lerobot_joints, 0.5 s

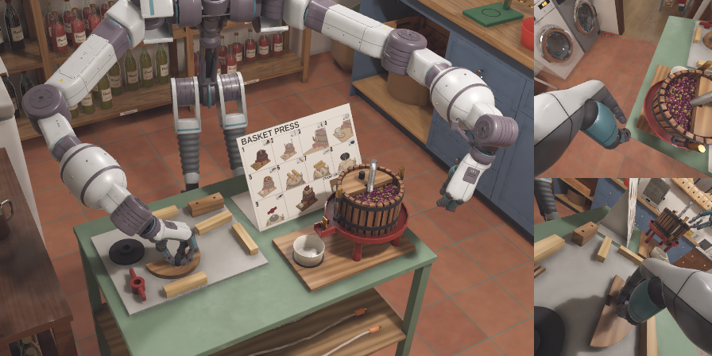R joints 84 47 -80 79 112 -68 -81, 709 -230 46, 0 0 -100, -21 98 0, 5, tips 22 46 152, 30 67 153, 6 75 155. L joints 103 44 -77 40 99 -90 -27, 820 511 246, -53 -3 -85, -76 47 45, 3, tips 21 -41 153, 24 -76 155, 9 -54 93. Torso joints 496. Base. Camera 2112 -333 1449, -76 20 -62, 23 97 3
{"right_j1.pos": 84.4, "right_j2.pos": 47.0, "right_j3.pos": -79.5, "right_j4.pos": 78.9, "right_j5.pos": 111.7, "right_j6.pos": -68.0, "right_j7.pos": -81.4, "right_grip.pos": 4, "right_thumb_x.pos": 22.1, "right_thumb_y.pos": 45.6, "right_thumb_z.pos": 152.4, "right_index_x.pos": 29.6, "right_index_y.pos": 66.9, "right_index_z.pos": 153.4, "right_middle_x.pos": 5.7, "right_middle_y.pos": 75.0, "right_middle_z.pos": 154.6, "left_j1.pos": 103.3, "left_j2.pos": 44.0, "left_j3.pos": -77.3, "left_j4.pos": 39.8, "left_j5.pos": 98.9, "left_j6.pos": -89.9, "left_j7.pos": -27.1, "left_grip.pos": 3, "left_thumb_x.pos": 21.5, "left_thumb_y.pos": -41.0, "left_thumb_z.pos": 152.7, "left_index_x.pos": 23.6, "left_index_y.pos": -75.6, "left_index_z.pos": 155.5, "left_middle_x.pos": 8.6, "left_middle_y.pos": -54.0, "left_middle_z.pos": 93.0, "t1.pos": 496.0, "forward.pos": 0.0, "left.pos": 0.0, "turn_left.pos": 0.0}

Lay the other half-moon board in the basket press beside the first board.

{"right_j1.pos": 88.1, "right_j2.pos": 46.3, "right_j3.pos": -79.9, "right_j4.pos": 81.0, "right_j5.pos": 112.4, "right_j6.pos": -69.1, "right_j7.pos": -77.4, "right_grip.pos": 0, "right_thumb_x.pos": 21.6, "right_thumb_y.pos": 56.8, "right_thumb_z.pos": 149.4, "right_index_x.pos": 29.3, "right_index_y.pos": 62.6, "right_index_z.pos": 151.8, "right_middle_x.pos": 6.4, "right_middle_y.pos": 67.2, "right_middle_z.pos": 151.8, "left_j1.pos": 103.2, "left_j2.pos": 43.9, "left_j3.pos": -77.3, "left_j4.pos": 39.5, "left_j5.pos": 98.9, "left_j6.pos": -89.9, "left_j7.pos": -27.3, "left_grip.pos": 3, "left_thumb_x.pos": 21.4, "left_thumb_y.pos": -40.8, "left_thumb_z.pos": 152.7, "left_index_x.pos": 23.5, "left_index_y.pos": -75.7, "left_index_z.pos": 155.5, "left_middle_x.pos": 8.5, "left_middle_y.pos": -54.7, "left_middle_z.pos": 92.2, "t1.pos": 496.2, "forward.pos": 0.0, "left.pos": -0.1, "turn_left.pos": 0.0}
